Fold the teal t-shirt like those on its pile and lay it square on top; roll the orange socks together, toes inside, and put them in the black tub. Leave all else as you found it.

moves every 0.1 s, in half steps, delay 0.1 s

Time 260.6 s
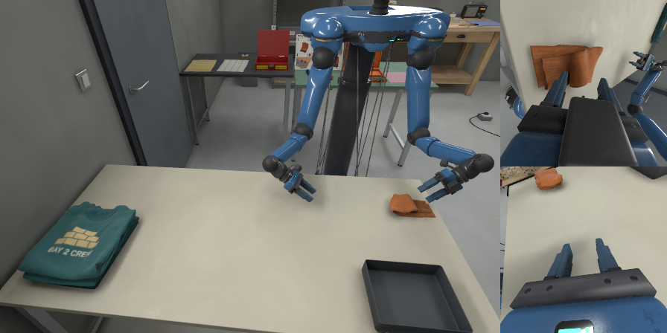C538 R567713472578553468462500408045e566683558 L680706465428569493431429515059e704683545

L502488500486494467505
L502490500486494467500
L502494500488494467504
L500496500490494466500
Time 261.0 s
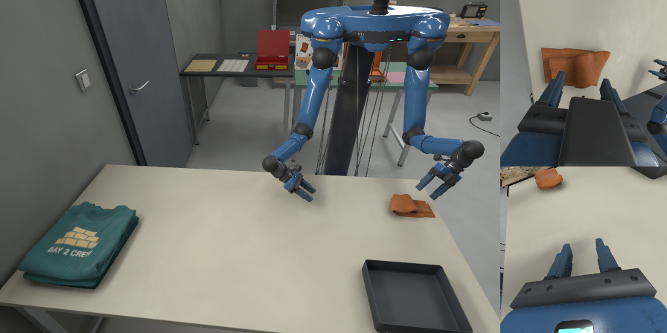C538 R567713472578553468462500408045e566683558 L680703464448583482415451517069e700685548

L496498498492496468504
L494500498496498468500
L492502500499498470504
L488502501499498472500
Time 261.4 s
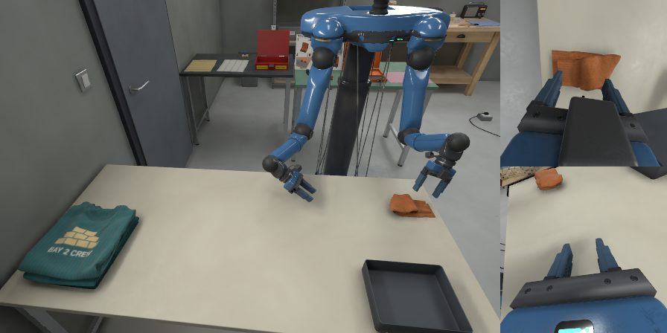C538 R567713472578553468462500408045e566683558 L680703464471592475405474517077e696686549

L486504501499498472503
L484504501499498474500
L484506501499500476503
L486506499499500478500
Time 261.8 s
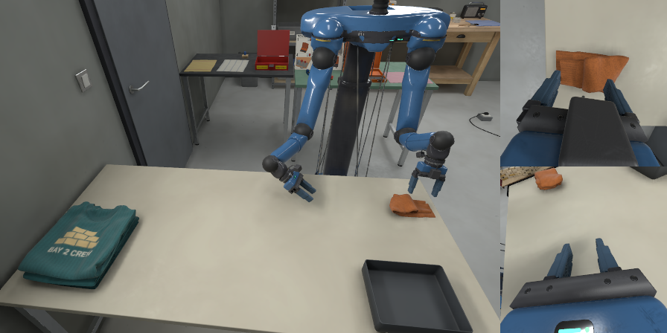C538 R567713472578553468462500408045e566683558 L677704464491596474401495515084e691686549

L486506499497500480500
L486506501497498482500
L488506501499498486500
L492502500500500492500
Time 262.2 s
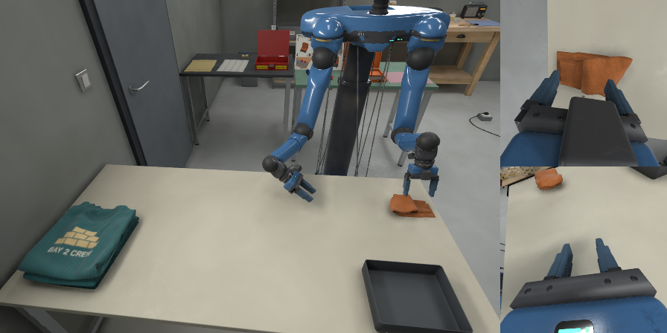C538 R567713472578553468462500408045e566683558 L674705464506596472402511515087e687685550

L498500500500500498503
L500500500500500500500
hold
hold
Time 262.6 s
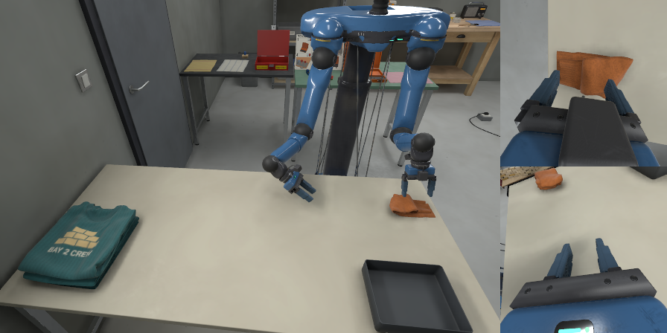C538 R567713472578553468462500408045e566683558 L673706464510596472402514514088e686685549

hold
hold
L492500502502500498496
L484500505502498494492
L482502505502498492500
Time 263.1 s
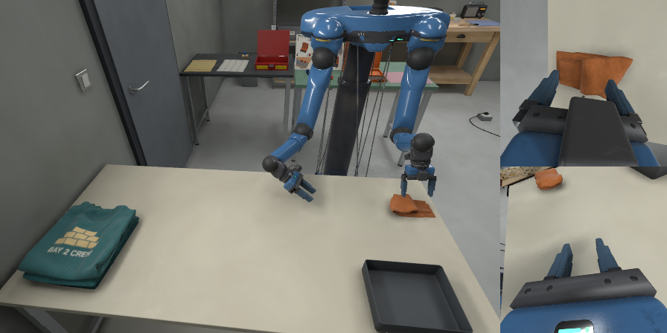C538 R567713472578553468462500408045e566683558 L672706464510596473402515515090e686685549

L480502503502498492487
L480504503502496492500
L482506503502496490494
L486508503501496488500
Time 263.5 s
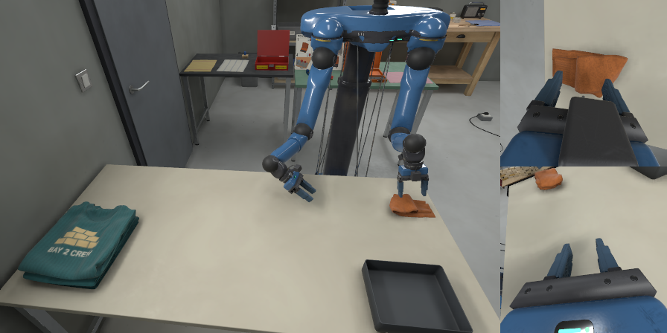C538 R567713472578553468462500408045e566683558 L668706465517595474403521513077e683684548

L488508503503496488494
L492510502503498488500
L496514502502498490497
L500518502502496492500
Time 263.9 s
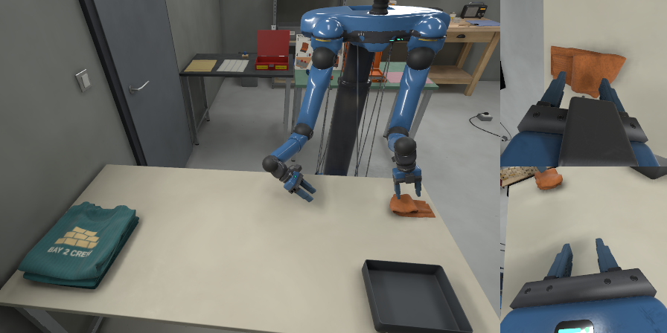C538 R567713472578553468462500408045e566683558 L665708466527594477405530511065e680683547

L504520500502496494500
L510524498
L516526499
L518526499
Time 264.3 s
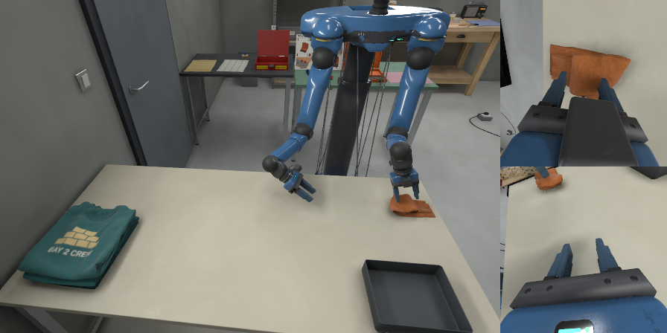C538 R567713472578553468462500408045e566683558 L666713465531592478406534509062e679684547

L514520499
L512516499
L512514497
hold
